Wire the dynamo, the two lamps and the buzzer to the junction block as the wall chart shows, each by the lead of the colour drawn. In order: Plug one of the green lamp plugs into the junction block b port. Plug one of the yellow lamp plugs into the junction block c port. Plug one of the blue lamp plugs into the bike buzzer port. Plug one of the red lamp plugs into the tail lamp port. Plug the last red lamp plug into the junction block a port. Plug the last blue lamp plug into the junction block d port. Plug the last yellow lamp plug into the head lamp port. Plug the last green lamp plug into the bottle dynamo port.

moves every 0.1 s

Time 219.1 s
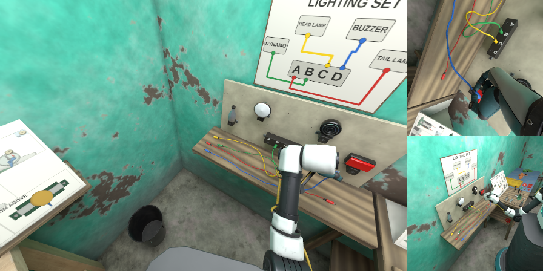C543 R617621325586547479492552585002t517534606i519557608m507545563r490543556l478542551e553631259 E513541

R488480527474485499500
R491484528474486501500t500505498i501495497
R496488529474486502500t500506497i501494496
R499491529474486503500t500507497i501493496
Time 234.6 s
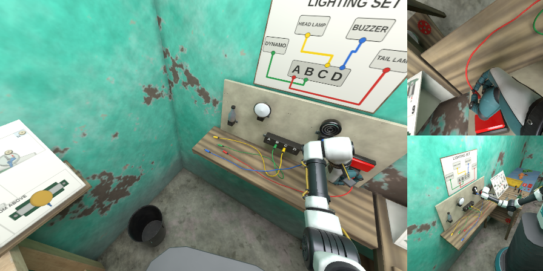C543 R649639327592535483469593521002t517534606i519557608m507545563r490543556l478542551e577619269 E513541

hold
R500498502
R502498505
R503497506
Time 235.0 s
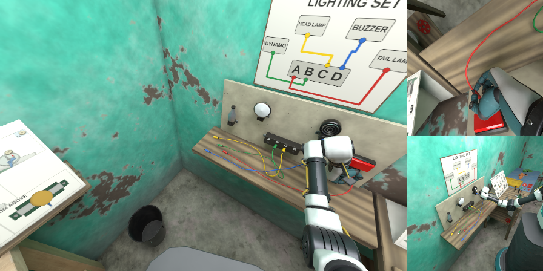C543 R650639329592535483469593521002t517534606i519557608m507545563r490543556l478542551e578618270 E513541

R503497505
R502498504
R501498504
R501498503
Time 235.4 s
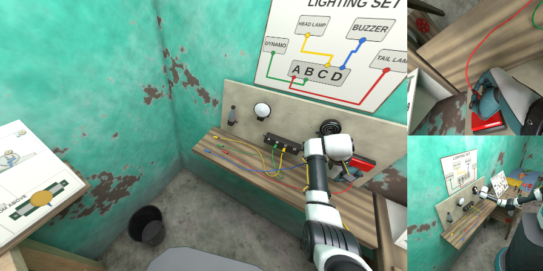C543 R651639331592535483469593521002t517534606i519557608m507545563r490543556l478542551e578616272 E513541

R501498502
R501498502
R501498502
R500498502
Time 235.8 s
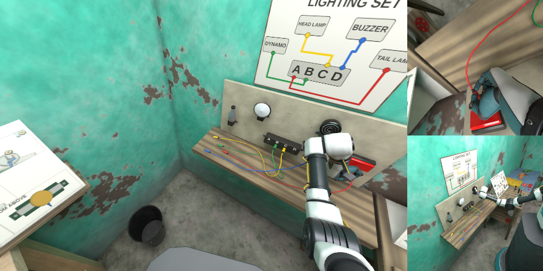C543 R652639332592535483469593521002t517534606i519556608m507545563r490543556l478542551e578615273 E513541

R500498501
R500498501
R501498501t500505497i501494496
Rt500506497
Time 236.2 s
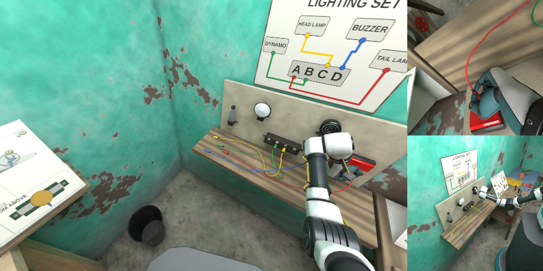C543 R652639333592535483469593521002t517534606i519556608m507545563r490543556l478542551e579614274 E513541

Rt500507496i501493495
Rt500508496i502492495
Rt500509496i502491495
Rt500512494i502488493
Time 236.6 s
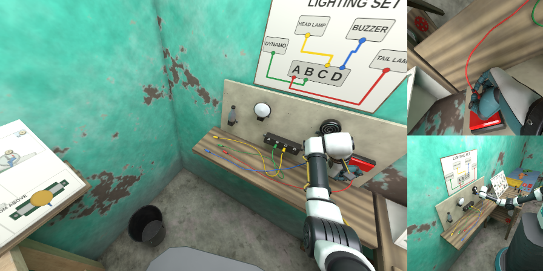C543 R652639333592535483469593521002t518534606i520556607m507545563r490543556l478542551e579614274 E513541

Rt501518489i503483488
R499498500t502520488i502482487
R499498501t502522487i501482487
R500497503i503481486
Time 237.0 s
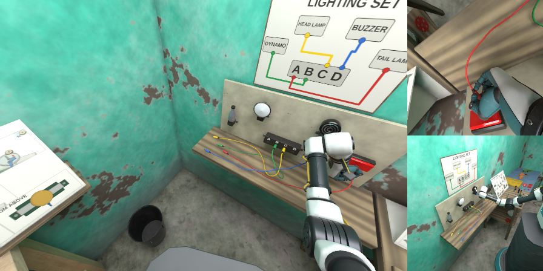C543 R652639333592535482469593521001t517535606i519556608m507545563r490543556l478542551e579614274 E513541

R501496504
R502495506
R503495507
R503494508
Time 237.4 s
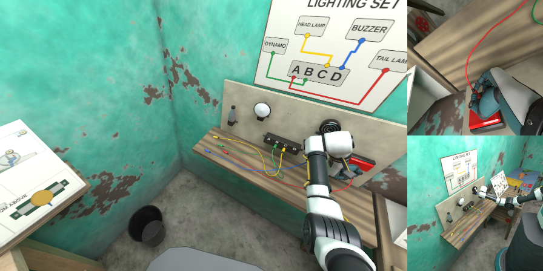C543 R653639334592535482468593521000t518535606i519556608m507545563r490543556l478542551e579613276 E513541

R504494509
R505494510
hold
hold
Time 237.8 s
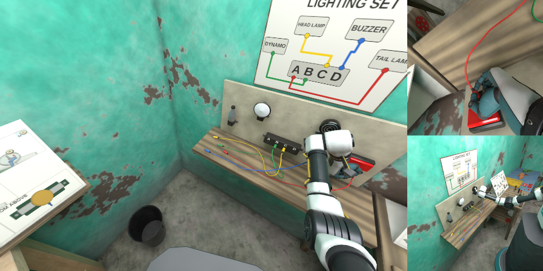C543 R654639335592535482468593520000t519536606i519556608m507545563r490543556l478542551e579611278 E513541

R501495505
R500496503
R499497502
R499498500
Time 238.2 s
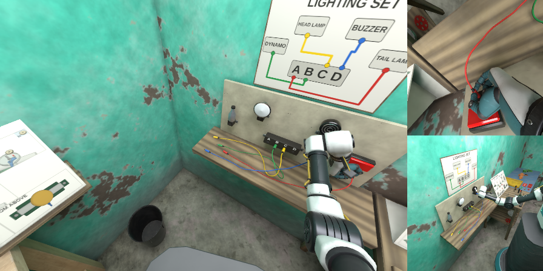C543 R654639335592535483469593521000t519536606i519556608m507545563r490543556l478542551e579612276 E513541

R498499499
R498499497
hold
R498499498
Rt502519488i504482487
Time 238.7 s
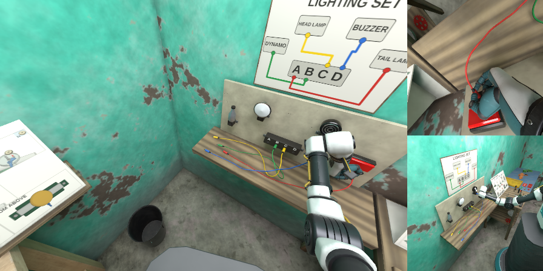C543 R654639334592535483469593521000t518536606i519556608m507545563r490543556l478542551e579613275 E513541

Rt503521487i505480486
Rt502516491i503484490
R498499499t500506497i501494497
R499499500t500499500i500501500
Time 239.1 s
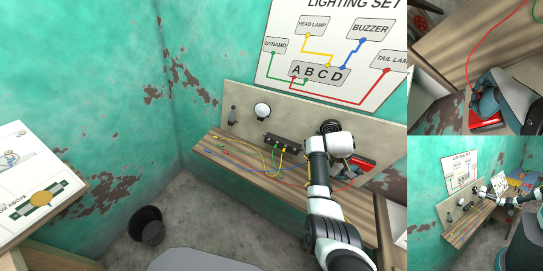C543 R654639334592535483469592521000t518535606i519556609m507545563r490543556l478542551e579613275 E513541

Rt500497500i500503500
R501499500t500495500i500505500
R501499501t499493500i499509499m500499505r500498503l500499501
Rt499493500i499506499m500499506r500497504l501498505
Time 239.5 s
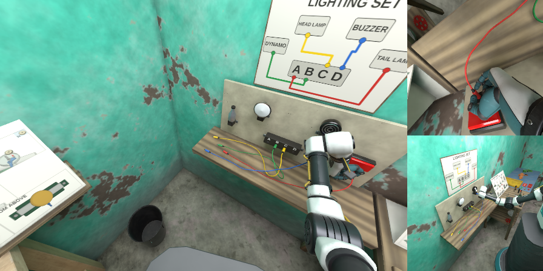C543 R654639334592535483469593521009t518529606i518562608m507545564r490542557l478541551e579612275 E513541

Rt500499500m500500506r500500505l500499504
R497497498t500502500m500500506r500500503l500499503
R495495497i500499500m500499505r500500502l500500502
R492493497t500502500r500500502
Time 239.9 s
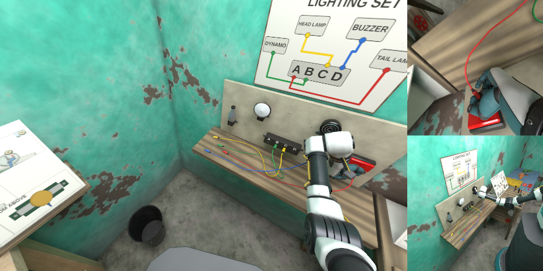C543 R653639334592535483469593521011t517528606i518565608m507544573r490541562l478539556e579613275 E513541

R488490498r500500502l501500502
R485488498r500500502
R483486498r500500502l500500502
R484487497r500500502l500500502
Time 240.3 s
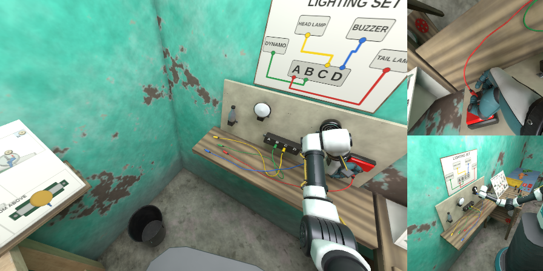C543 R649636333592535483469592521009t517530607i518564608m507543574r490541564l479539558e576615275 E513541

R489491497
Rr500499501
hold
hold
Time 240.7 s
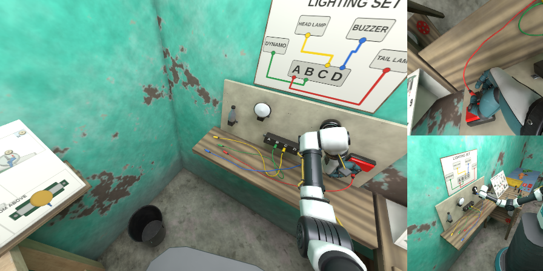C543 R645633333592535483469593521009t517530606i518564608m507543574r490540566l478539560e575616274 E513541

R491495495502502500500
R482492491505504501500
R477488488511508504500
R477484488517512506500
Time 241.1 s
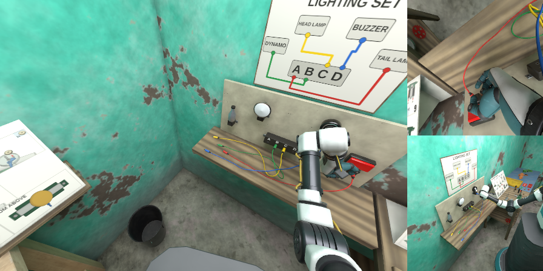C543 R639631330590539480468590531009t517530606i518564608m507543574r490540566l478539560e573619272 E513541

R478479489520514507500
R479477490521515507500
R479475492521516507500
R479473494521516508500
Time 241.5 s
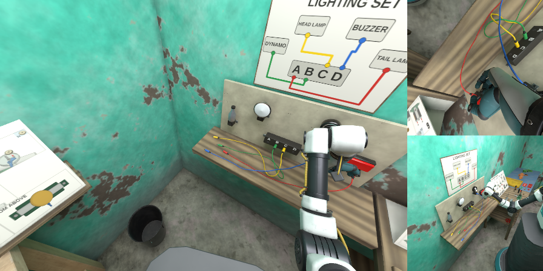C543 R630623326581554477469572562009t517530606i518564608m507543574r490540566l478539560e573622268 E513541

R479473497521516508500
R479474500521516508500
R477479505521516508500
R475485510522516507500
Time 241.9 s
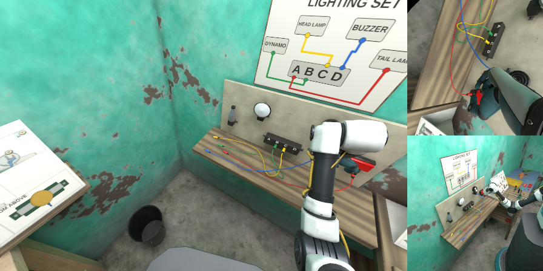C543 R621613326568571479480545587009t517530606i518564608m507543574r490540566l478539560e572622268 E513541

R474493514521516507500
R475498517521516507500
R476501518521515507500
R477501517521515507500
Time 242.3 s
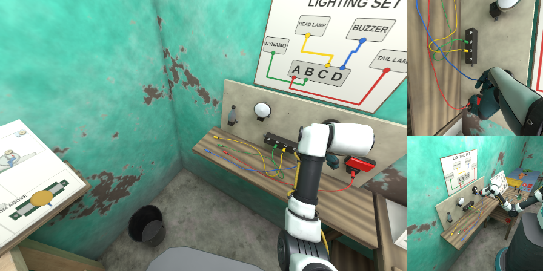C543 R610613334556582489499514599009t517530606i518564608m507543574r490540566l478539560e562624269 E513541

R479500515519513506500
R482498513516511505500
R485498510512508504500
R489498507509506503500
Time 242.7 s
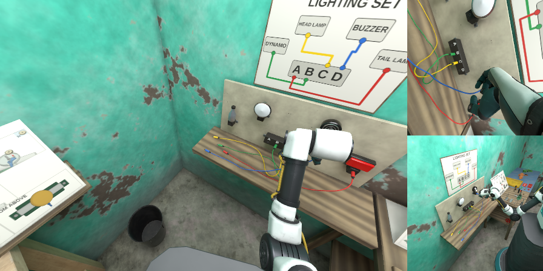C543 R603613340548588500515492598009t517530606i518564608m507543574r490540566l478539560e552626268 E513541

hold
R498498500502501500500
hold
hold
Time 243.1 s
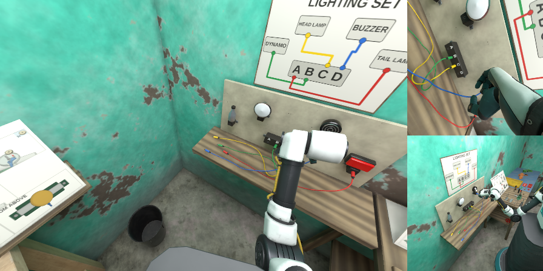C543 R602613341547588503518487597009t517530606i518564608m507543574r490540566l478539560e549627267 E513541

hold
hold
R498498499
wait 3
B500500504
B500500514
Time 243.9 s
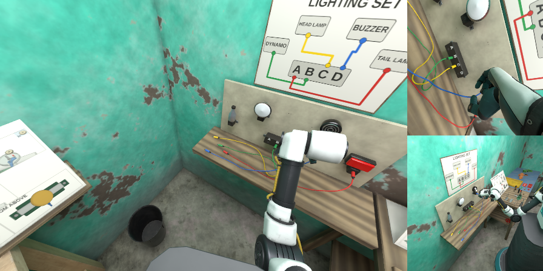C543 R601613341547588503518487597009t517530606i518564608m507543574r490540566l478539560e549627267 E513541

B499501529
B499501543
B499501555
B498501564
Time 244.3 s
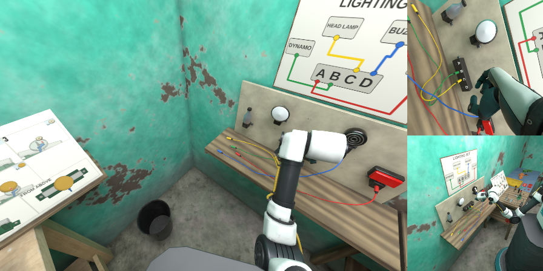C543 R601613341547588503518487597009t517530606i518564608m507543574r490540566l478539560e548627269 E513541

R499499499 B498501569
B498501571
B499501568
B499501564
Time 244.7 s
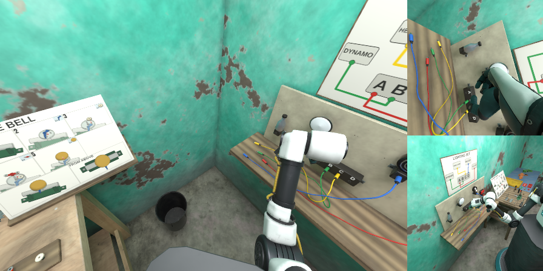C543 R601613341547588503518487597009t517530606i518564608m507543574r490540566l478539560e549627267 E513541

B499501555
B499501542
B499501529
B499500514
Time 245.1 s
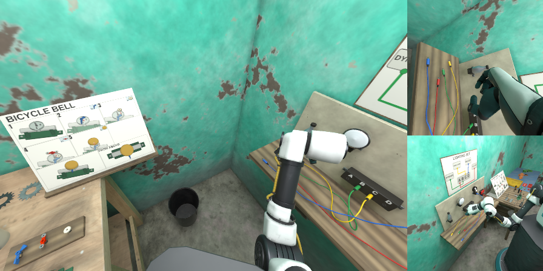C543 R602613341547588503518487597009t517530606i518564608m507543574r490540566l478539560e549627267 E513541

hold
hold
hold
hold
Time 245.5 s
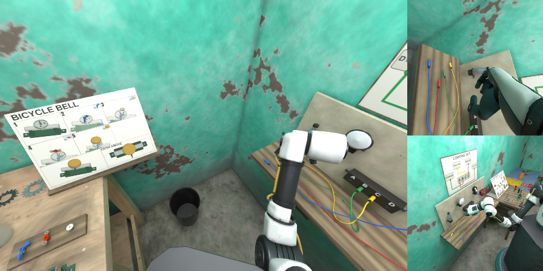C543 R602613341547588503518487597009t517530606i518564608m507543574r490540566l478539560e549627267 E513541

hold
E495501
E475504
E445508
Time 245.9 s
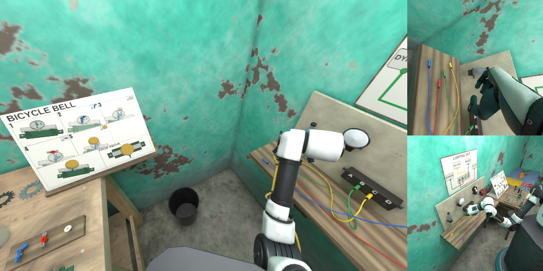C544 R598613344547588504515487598009t517530606i518564608m507543574r490540566l478539560e548627268 E511541

E411512
E384515
E369517
E369517
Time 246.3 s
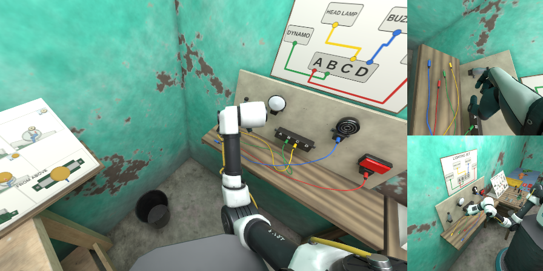C547 R540612374540588524472487595009t517530606i518564608m507543574r490540566l478539560e527625284 E485545

E384515
E413511
E449507
hold
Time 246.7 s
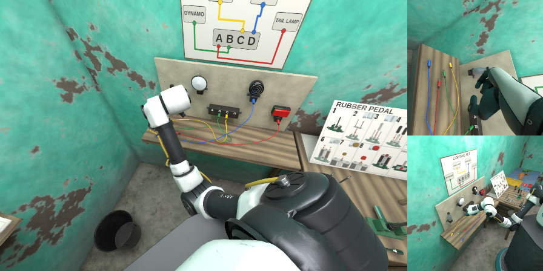C550 R478611376527588538435487575009t517530606i518564608m507543574r490540566l478539560e503625289 E461548

hold
hold
hold
hold
hold
